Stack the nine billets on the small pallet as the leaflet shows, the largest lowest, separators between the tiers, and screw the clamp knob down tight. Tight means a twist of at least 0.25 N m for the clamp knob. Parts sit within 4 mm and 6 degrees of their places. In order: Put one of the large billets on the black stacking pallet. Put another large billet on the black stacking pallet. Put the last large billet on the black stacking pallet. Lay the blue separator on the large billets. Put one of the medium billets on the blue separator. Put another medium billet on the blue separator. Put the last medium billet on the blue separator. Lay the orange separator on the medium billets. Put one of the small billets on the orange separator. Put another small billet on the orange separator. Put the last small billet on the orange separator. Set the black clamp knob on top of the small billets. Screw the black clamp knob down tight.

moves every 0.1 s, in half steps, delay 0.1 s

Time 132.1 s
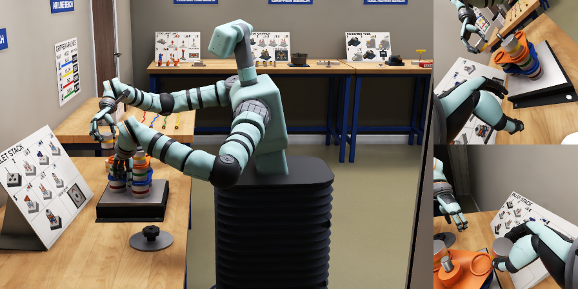C516 R410615666537582457425500434034t512516604i518562605m503563605e450605759 L432634616500600500556500417058t512496605i518426605m503426605e508611571

R537518477500492498500
R519522489500496500500
R508518499
hold
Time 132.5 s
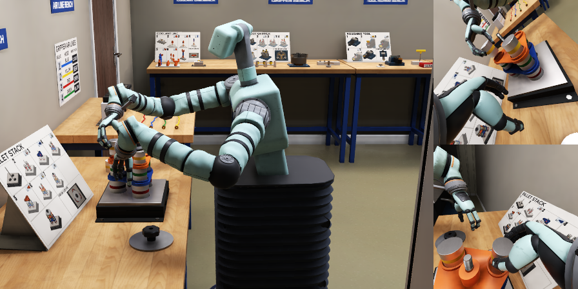C516 R416620662540582459428500430034t512516604i518562605m503563605e451608756 L432634616500600500556500417058t512496605i518426605m503426605e508611571

hold
hold
hold
R502502502
R504508501
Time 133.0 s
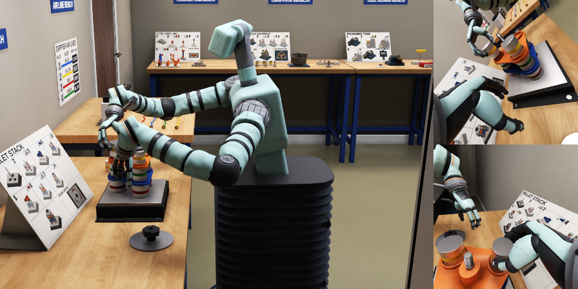C516 R417621662540582459428500430034t512516604i518562605m503563605e451610757 L432634616500600500556500417058t512496605i518426605m503426605e508611571

R504512501
R502514502
R502510502
hold
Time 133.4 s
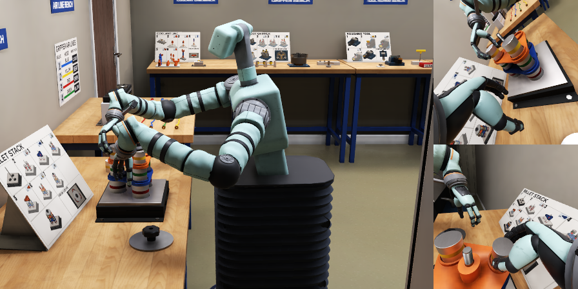C516 R417624661540582459428500430034t512516604i518562605m503563605e452612757 L432634616500600500556500417058t512496605i518426605m503426605e508611571

hold
Rt502511498i499492498m501496499
Rt501504500i500497500m500499500
Rt500499500i500501500m500501500
Rt500499500i500501500m500502500
Rt500498500i500502500m500502500
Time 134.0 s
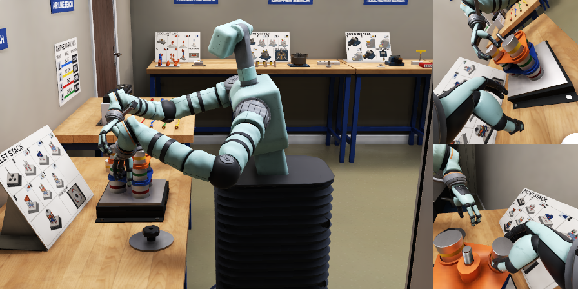C516 R417624661540582459428500430037t513514604i518564605m503565605e452612757 L432634616500600500556500417058t512496605i518426605m503426605e508611571

Rt500498500i500502500m500503500
Rt500494500i500506500m500505500
Ri500506500
Rm500503500
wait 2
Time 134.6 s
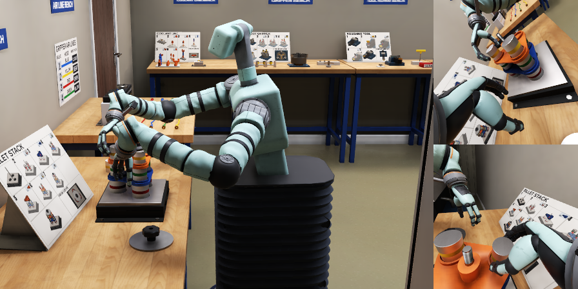C516 R417624661540582459428500430049t512508604i518570605m503570605e452612757 L432634616500600500556500417058t512496605i518426605m503426605e508611571

hold
R502492502
R502468502
R499448508
R488454540503498504500
R472470573507498507500
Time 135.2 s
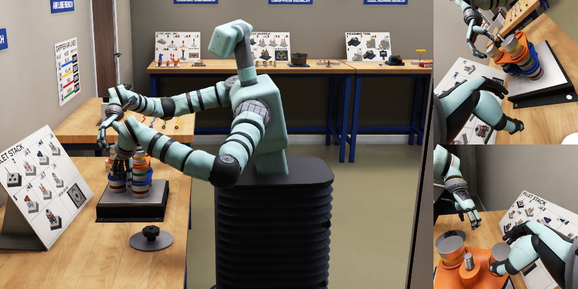C516 R416619662540582459428500430049t512508604i518570605m503570605e451608757 L432634616500600500556500417058t512496605i518426605m503426605e508611571

R462492590507500509500
R461510596509500509500t500498500i500502500m500502500
R463522594511500508500
R466530590512500510500i500501500
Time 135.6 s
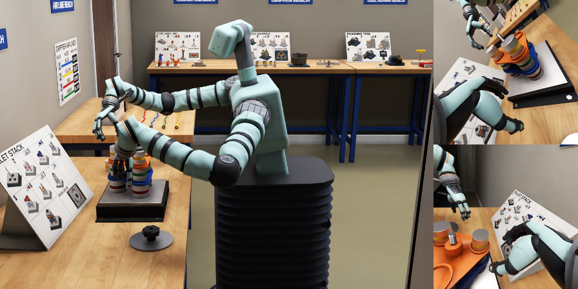C516 R408617680535587464429499430050t512508604i518571605m503570605e451606768 L432634616500600500556500417058t512496605i518426605m503426605e508611571

R470540589514500512500
R474548587516500514500
R482554583516500516500
R488558583517500518500
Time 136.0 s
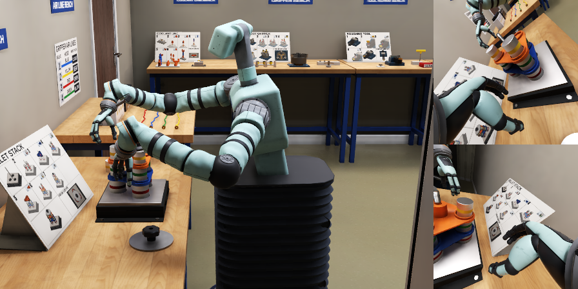C516 R401626700526593473429500430053t512507604i518572605m503572605e454610779 L432634616500600500556500417058t512496605i518426605m503426605e508611571

R490556584517500518500
R492550588516500516500
R493538594518500516500
R490526598516500514500
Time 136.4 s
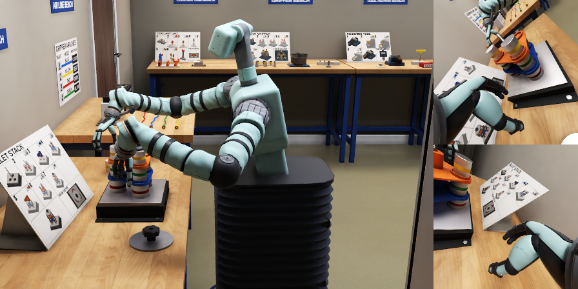C516 R397640719513598485428499430053t512507604i518572605m503572605e460615791 L432634616500600500556500417058t512496605i518426605m503426605e508611571

R488516597514500512500
R487510591514500512500
R489512576512500510500
R490516558507500507500
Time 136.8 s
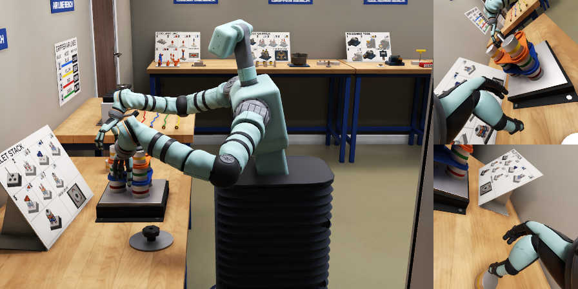C516 R394645741503600496429499430053t512507604i518572605m503572605e466616801 L432634616500600500556500417058t512496605i518426605m503426605e508611571

R494522531505500503500
R499524510
R502516502
hold
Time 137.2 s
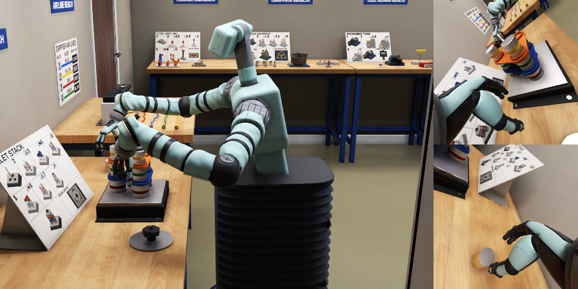C516 R392650749500600500429500430053t512507604i518572605m503572605e469618804 L432634616500600500556500417058t512496605i518426605m503426605e508611571

hold
hold
R504520497t500502500i500499500m500499500
R504544497t501508500i500496500m500498500
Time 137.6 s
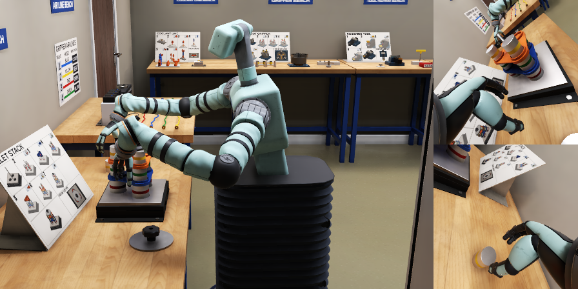C516 R392651749500600500429500430053t512507604i518572605m503572605e469618804 L432634616500600500556500417058t512496605i518426605m503426605e508611571

R504550499t500503500i500499500m500499500
R502548500t500508500i500495500m500497500
R502540500500500500500t500497500i500501500m500500501
R502528502i500501500
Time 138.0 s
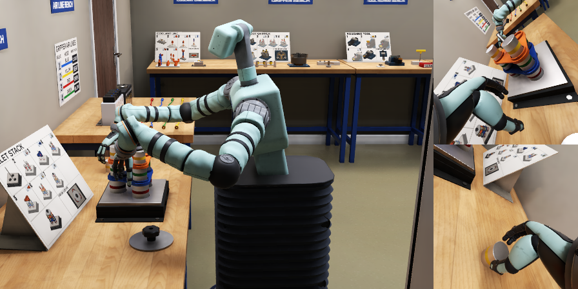C516 R392664748500600500429500430043t513513605i518568605m503569605e471625802 L432634616500600500556500417058t512496605i518426605m503426605e508611571

R502512502i500502500m500501500
hold
hold
R502498500t500503500i500498500m500497500
R502500502t500509500i500492500m500491500
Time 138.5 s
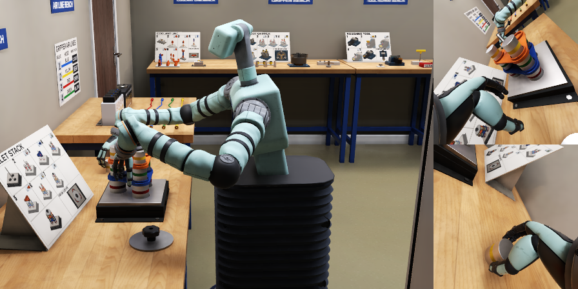C516 R392666748500600500429500430049t513509605i518570605m503570605e471626802 L432634616500600500556500417058t512496605i518426605m503426605e508611571

Rt500512500i500488500m500488500
Rt500508500i500491500m500492500
Rt500503499i500499499m500501499
R504492499t500509498i500497499m500500499
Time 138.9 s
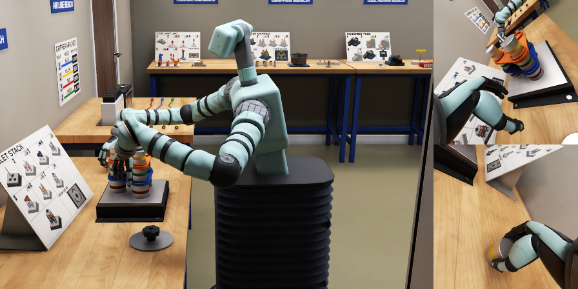C516 R392666749500600500429500430035t513515605i518562606m503562606e472626802 L432634616500600500556500417058t512496605i518426605m503426605e508611571

R507472493t501515497i500494498m500498499
R512448484t501513498m501496499
R525436462500504500500t501514497i499490498m501493498
R538432440500508500500i499489498
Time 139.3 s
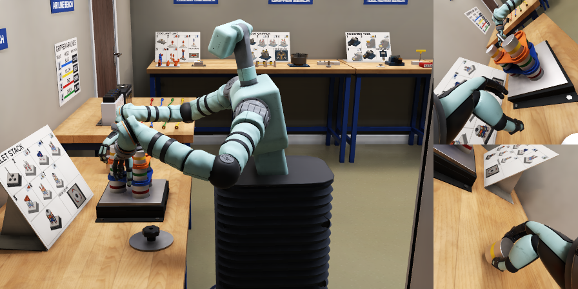C516 R394659746500600500428500430034t513517604i518563605m503564605e471624803 L431634616500600500556500417058t512496605i518426605m503426605e508611571

R547432431500510500500
R548432428500510500500m500493499
R549434430500512500500
R549432432498514498500
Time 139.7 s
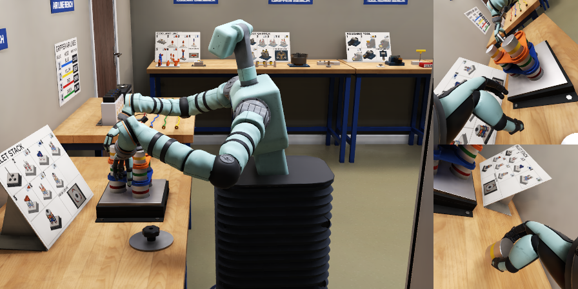C516 R405643728499600500422500437033t513516604i518562605m503562605e466616801 L432634616500600500556500417058t512496605i518426605m503426605e508611571

R551430432498516498500
R551430434500518500500
R553430436500520500500e461456455
R553430436498524498500
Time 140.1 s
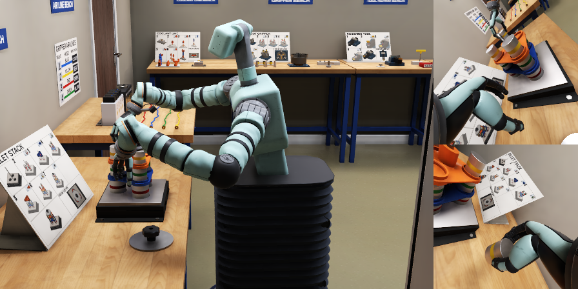C516 R415630715499600500415500447033t513516604i518562605m503562605e460609796 L432634616500600500556500417058t512496605i518426605m503426605e508611571

R553434434498528498500
R553440430500530500500
R551454420500530500500
R550468412500528498500
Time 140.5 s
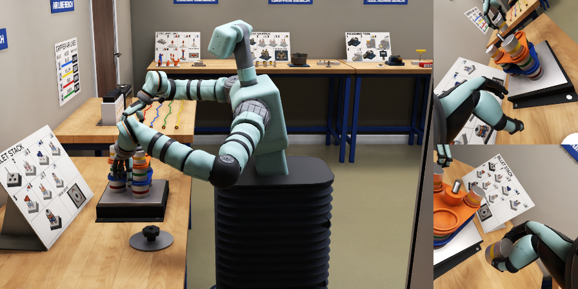C516 R426617699499600500406499467033t513516604i518562605m503562605e452594782 L432634616500600500556500417058t512496605i518426605m503426605e508611571

R544482413498528498500
R537496418498524500500e496460400
R530504429498520500500e502480413
R525510446498516500500
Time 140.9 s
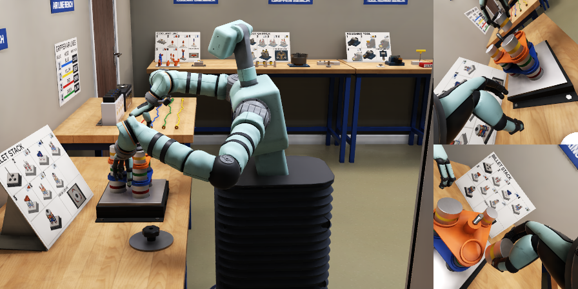C516 R435616680500600500401500486033t513516604i518562605m503562605e449580760 L432634616500600500556500417058t512496605i518426605m503426605e508611571

R516516469
R508522489500502500500
R502514500500502500500
hold
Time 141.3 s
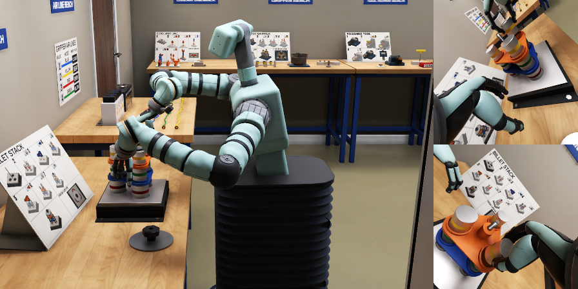C516 R438620673500600500400500492033t513516604i518562605m503562605e450579749 L432634616500600500556500417058t512496605i518426605m503426605e508611571

R504496501498500500500
hold
hold
R503502504502500502500
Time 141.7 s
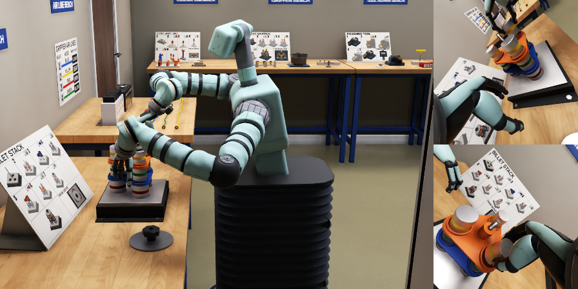C516 R438620673500600500400500492033t513516604i518562605m503562605e450579750 L432634616500600500556500417058t512496605i518426605m503426605e508611571

R505508503506500501500
R504512501
R504516501
hold
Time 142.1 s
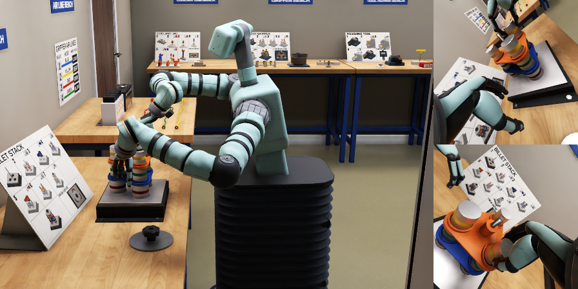C516 R438623673499600503400500492033t513516604i518562605m503562605e450580748 L432634616500600500556500417058t512496605i518426605m503426605e508611571

R502500502
hold
hold
Rt501511498i499494499m500496499 L522504483500490500500t500502500i500498500m500498500
Rt500504500i500498500m500499500 L541512462500482500500
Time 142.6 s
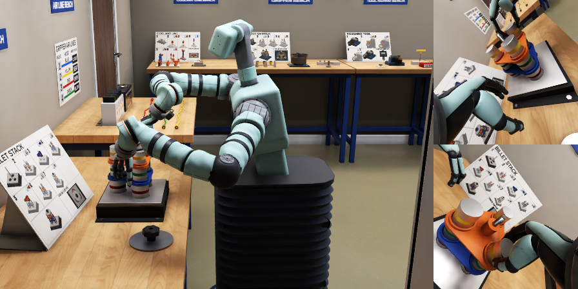C516 R438624673499600503400500492033t513516604i518562605m503562605e450581748 L432634616500600500556500417058t512496605i518426605m503426605e508611571

Rt500499500i500501500m500501500 L557520445498474500500m500498500
R502494502t500499500i500501500m500501500 L566528438498468500500e596516490
R502472502t500498500i500502500m500502500 L566532438500470500500
R501450508500498502500t500498500i500502500m500502500 L560534441500474500500
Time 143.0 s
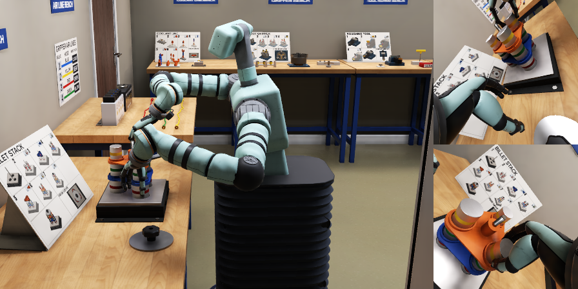C516 R438624673499600503400500492036t513514605i518563605m503564605e450581748 L443639604499600500571500430061t512497605i518424605m503424605e526612568

R499450535500484502500t500495500i500505500m500506500e496494543 L548534455498482498500
R499460565500468500500t500494500i500506500m500506500e491524582 L536536469498488498500
R496476585500458498500e495550606 L518534487
R495490594500450498500t500498500m501502500 L506528499
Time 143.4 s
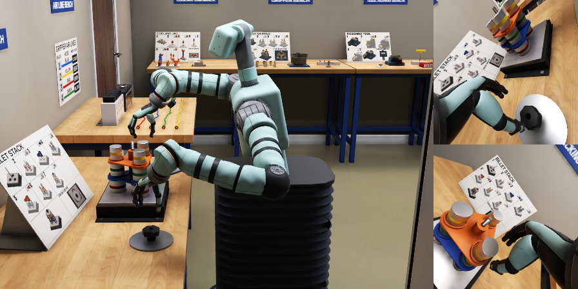C516 R438614680498600502402499480045t513510605i518568605m503568605e449579758 L454648594499600500581501442061t512498605i518424605m503423605e542619571

R501502591500446498500 L500516502
R506508584500446498500
R510510581500446500500e537578592
R514508581500446500500e544572585
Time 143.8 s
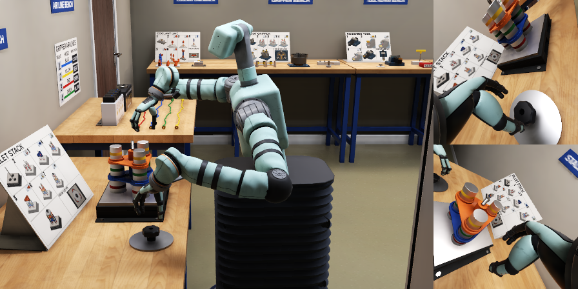C516 R437614700499600501418499443049t513508605i518570605m504570605e452595783 L454652593500600500581500442061t512498605i518424605m503423605e543621572

R510502585500446498500e550556580
R503498591500450498500e553542573
R498496585502458498500e547526558
R499494575502466498500e539514545
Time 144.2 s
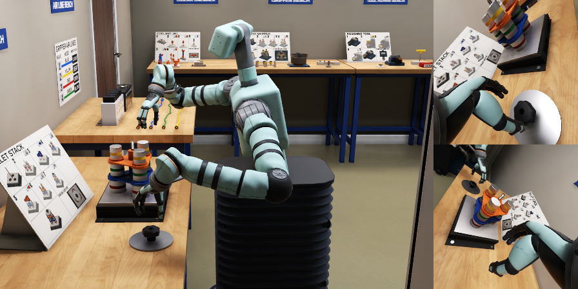C516 R439615718499600499447499415049t513508605i518570605m504570605e463608802 L454652593500600500581500442061t512498605i518424605m503423605e543621572

R499494561500474498500e531508534
R499494547500482498500e521506523
R500496526502490498500
R501498510
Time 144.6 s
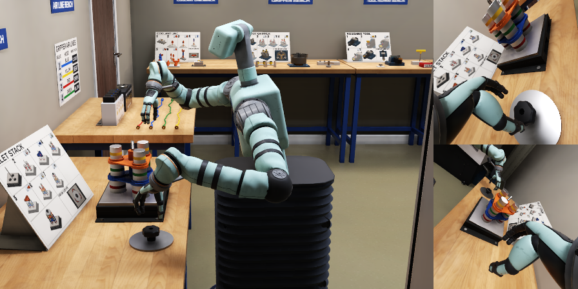C516 R438614732499600499465499406049t513508605i518570605m504570605e471610810 L454652593500600500581500442061t512498605i518424605m503423605e543621572

hold
hold
L502516500t500498500i500502500m500502500
L502536500t500496500i500503500
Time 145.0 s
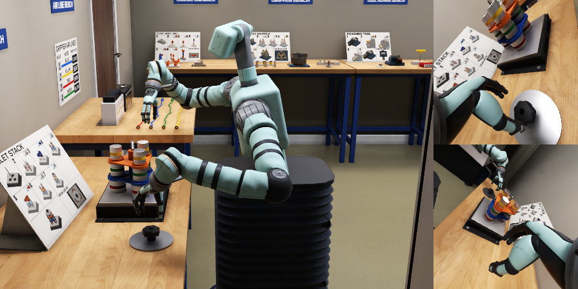C516 R438614733500600500467500406049t513508605i518570605m504570605e471610810 L454652593500600500581500442061t512498605i518424605m503423605e543621572

L502540500502498500500t500499500i500501500
L502538500t500495500i500504500m500502500
L502532502t500501500i500499500m500501500e498526514
L502522502i500499500m500500499e497522510
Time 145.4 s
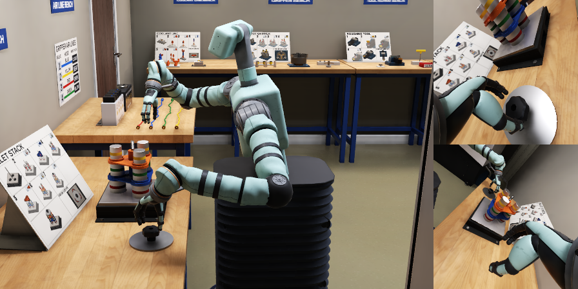C516 R438614733500600500467500406049t513508605i518570605m504570605e471610810 L454662593500600501582500443055t513494605i518427605m503426605e544628575

L502510502m500499500e497510505
Le496504501
hold
hold
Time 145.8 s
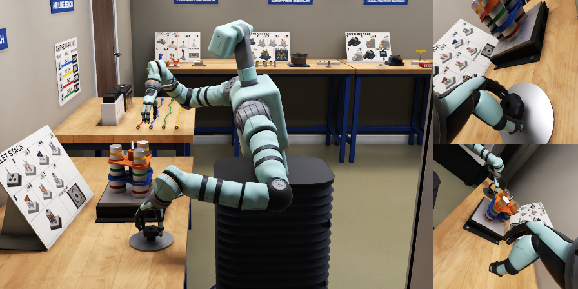C516 R438615733500600500467500406049t513508605i518570605m504570605e471610810 L454665593500600501582500442058t512496605i518425605m503425605e544630576

hold
Le492526515
Le488552530
Le483558537
Lt500496500i500505500m500504500e482546531
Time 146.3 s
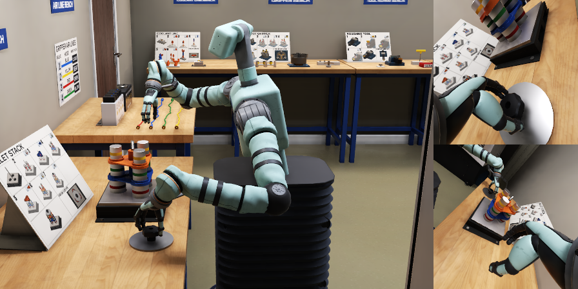C516 R438614733500600500467500406049t513508605i518570605m504570605e471610810 L454665593500600501582500442058t512496605i518425605m503425605e543635579

Lt500491500i500510500m500510500
Lt500489500i500512500m500512500
Lt500490500i500505500m500510500
Lt501500500i500501500m500501500
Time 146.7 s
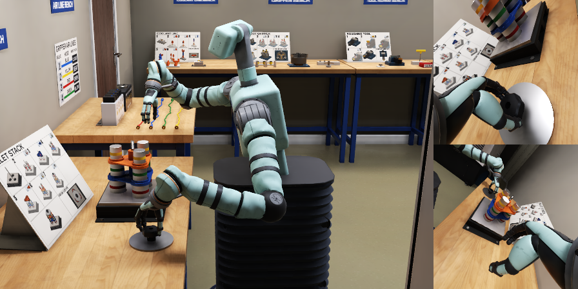C516 R438614733500600500467500406049t513508605i518570605m504570605e471610810 L454665593500600501582500442045t512490605i518432605m503433606e541641583

Lt501491499i500505499m500502499
Lt501483497i499511498m500504498
Lt501479496i499513498m500507498
hold
Lt501479496i500515498m500509499
Lm500509498
hold
L502486502
L503460504e492484487
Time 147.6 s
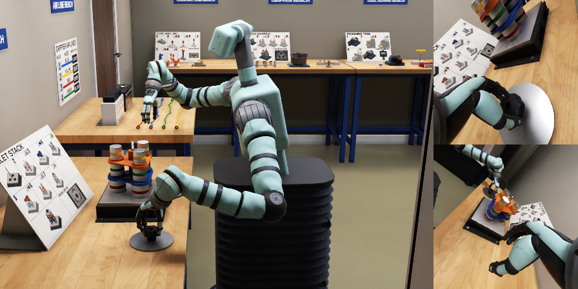C516 R438615733500600500467500406049t513508605i518570605m504570605e471610810 L454664593500600500582500443042t513489605i518434605m503434605e541641582

L499432510500496500500e486468476
L494410527498492500500e481452464
L490404544500490500500e470444462
L485404553502486500500e462440463
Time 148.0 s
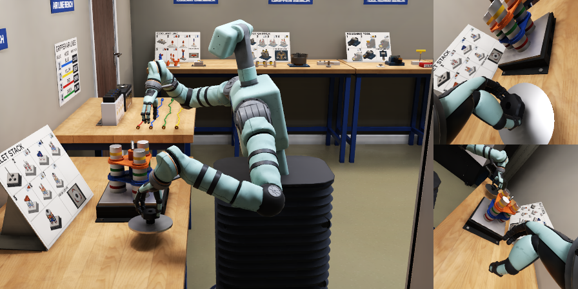C516 R438614733500600500467500406049t513508605i518570605m504570605e471610810 L453649597500600500584500446042t512489605i518434605m503434605e539634578

L480406557500484500500
L476408558500484500500
L473406554502482502500
L471404553502478502500e437402483
